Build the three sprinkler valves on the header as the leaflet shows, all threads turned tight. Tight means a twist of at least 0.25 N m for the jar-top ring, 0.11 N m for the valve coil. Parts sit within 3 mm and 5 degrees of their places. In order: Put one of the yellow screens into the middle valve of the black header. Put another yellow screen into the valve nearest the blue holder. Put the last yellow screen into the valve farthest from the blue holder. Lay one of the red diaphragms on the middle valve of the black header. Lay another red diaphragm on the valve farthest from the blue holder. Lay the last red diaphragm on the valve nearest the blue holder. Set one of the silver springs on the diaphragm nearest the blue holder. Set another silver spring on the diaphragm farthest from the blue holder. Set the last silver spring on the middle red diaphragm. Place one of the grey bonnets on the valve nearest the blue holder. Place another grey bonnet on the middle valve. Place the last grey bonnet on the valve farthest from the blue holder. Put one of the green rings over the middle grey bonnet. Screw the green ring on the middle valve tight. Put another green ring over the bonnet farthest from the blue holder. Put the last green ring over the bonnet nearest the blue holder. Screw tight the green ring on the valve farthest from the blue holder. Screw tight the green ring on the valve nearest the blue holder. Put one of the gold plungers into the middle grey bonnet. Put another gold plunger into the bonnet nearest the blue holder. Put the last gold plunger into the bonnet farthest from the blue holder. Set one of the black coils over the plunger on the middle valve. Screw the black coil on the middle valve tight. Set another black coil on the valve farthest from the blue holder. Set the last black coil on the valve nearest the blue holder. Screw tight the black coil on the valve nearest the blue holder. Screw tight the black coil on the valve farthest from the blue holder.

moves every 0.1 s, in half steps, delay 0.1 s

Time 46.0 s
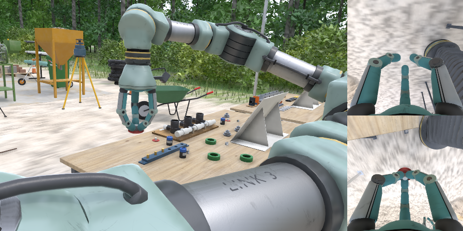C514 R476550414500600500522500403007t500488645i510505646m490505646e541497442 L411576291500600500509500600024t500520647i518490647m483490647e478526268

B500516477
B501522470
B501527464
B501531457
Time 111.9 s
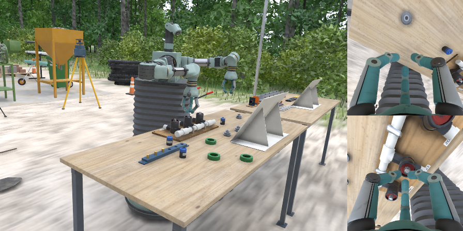C514 R528592648500600500426499567021t500479645i516509644m486508644e465534619 L605574747500600500541500409030t500523647i519489646m480488647e593526816

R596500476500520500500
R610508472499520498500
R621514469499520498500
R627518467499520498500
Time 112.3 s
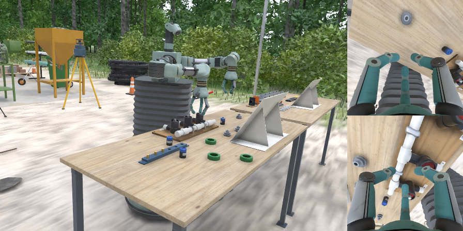C514 R543592644499600501434499575047t500468647i527516647m473516647e479530616 L605574747500600500541500409030t500523647i519489646m480488647e593526816

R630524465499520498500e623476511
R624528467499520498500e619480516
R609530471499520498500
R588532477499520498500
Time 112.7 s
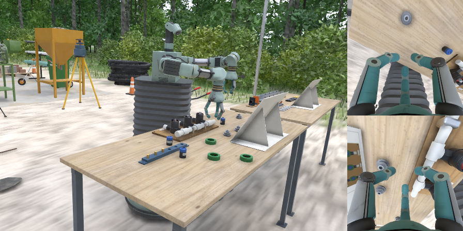C514 R566596637499600501443499582048t500468647i527516647m473516647e500526617 L605574747500600500541500409030t500523647i519489646m480488647e593525816

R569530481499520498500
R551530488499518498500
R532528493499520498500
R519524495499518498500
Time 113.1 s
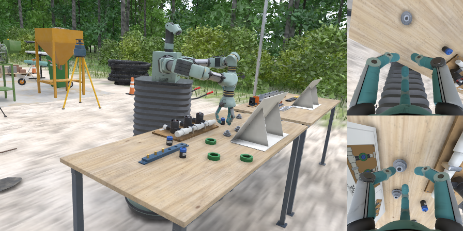C514 R580602633499600500454499589048t500468647i527516647m473516647e513527620 L605574747500600500541500409030t500523647i519489646m480488647e593526816

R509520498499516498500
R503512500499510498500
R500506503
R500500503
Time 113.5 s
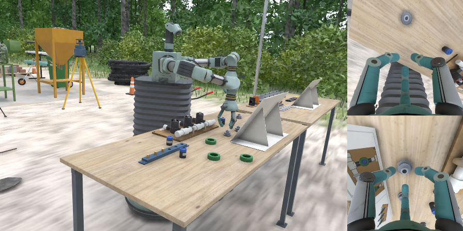C514 R583607633500600500462500593048t500468647i527516647m473516647e515529621 L605574747500600500541500409030t500523647i519489646m480488647e593526816

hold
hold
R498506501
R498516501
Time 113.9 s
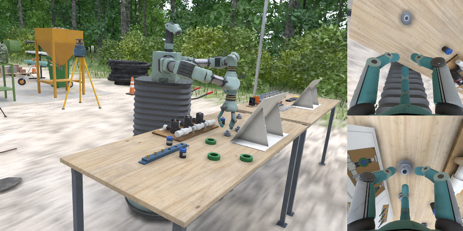C514 R583607633500600500463500593048t500468647i527516647m473516647e516529621 L605574747500600500541500409030t500523647i519489646m480488647e593526816

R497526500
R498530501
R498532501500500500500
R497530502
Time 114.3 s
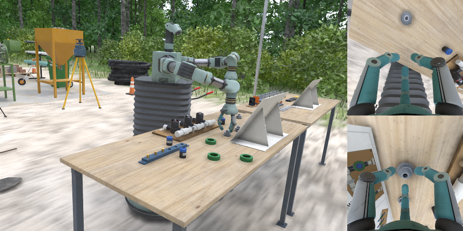C514 R583612632500600500463500593048t500468647i527516647m473516647e516531621 L605574747500600500541500409030t500523647i519489646m480488647e593526816

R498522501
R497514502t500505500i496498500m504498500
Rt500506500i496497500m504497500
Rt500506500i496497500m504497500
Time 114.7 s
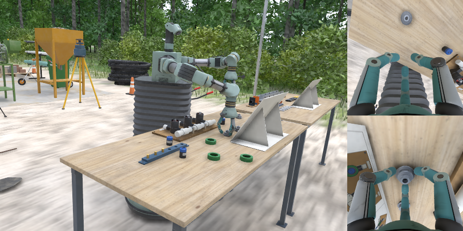C514 R583617632500600500463500593043t500471647i526515647m474515647e517533622 L605574747500600500541500409030t500523647i519489646m480488647e593526816

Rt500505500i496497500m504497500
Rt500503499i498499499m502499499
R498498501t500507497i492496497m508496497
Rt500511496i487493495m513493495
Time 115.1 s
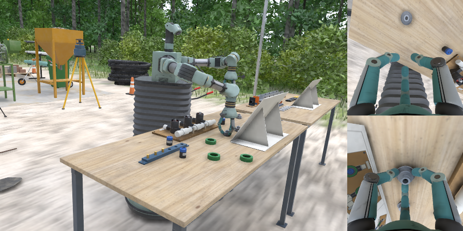C514 R583617632500600500463500593034t500476647i522512646m478513646e517533622 L605574747500600500541500409030t500523647i519489646m480488647e593526816

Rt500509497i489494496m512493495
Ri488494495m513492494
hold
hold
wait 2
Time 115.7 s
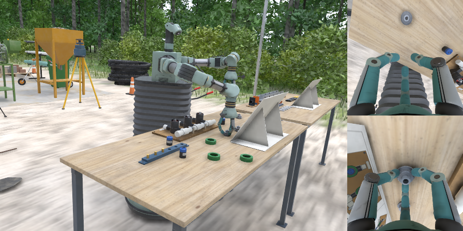C514 R583617632500600500463500593032t500478646i522512646m478513646e517533622 L605574747500600500541500409030t500523647i519489646m480488647e593526816

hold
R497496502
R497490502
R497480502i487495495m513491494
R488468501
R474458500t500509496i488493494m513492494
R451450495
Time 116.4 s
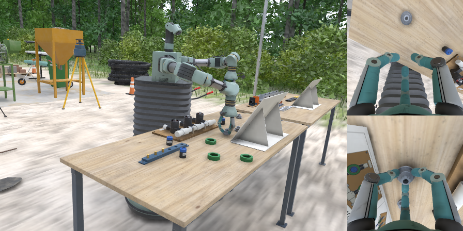C514 R582614632500600500463500593032t500478646i521512646m478513647e516532621 L605574747500600500541500409030t500523647i519489646m480488647e593526816

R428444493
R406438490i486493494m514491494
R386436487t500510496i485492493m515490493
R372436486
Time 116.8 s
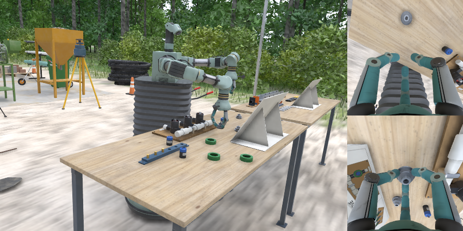C514 R570604631500600500463500593032t500478646i522512646m478513647e504529618 L605574747500600500541500409030t500523647i519489646m480488647e593526816

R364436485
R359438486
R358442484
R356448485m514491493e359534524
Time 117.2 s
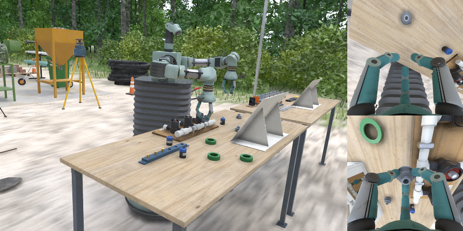C514 R546594628501600500463501593032t500478646i522512646m478513647e479530616 L605574747500600500541500409030t500523647i519489646m480488647e593526816

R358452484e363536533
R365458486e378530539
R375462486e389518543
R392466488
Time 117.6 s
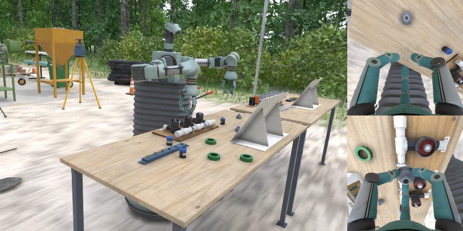C514 R522586625501600500463501593032t500478646i522512646m478514647e454536622 L605574747500600500541500409030t500523647i519489646m480488647e593526816

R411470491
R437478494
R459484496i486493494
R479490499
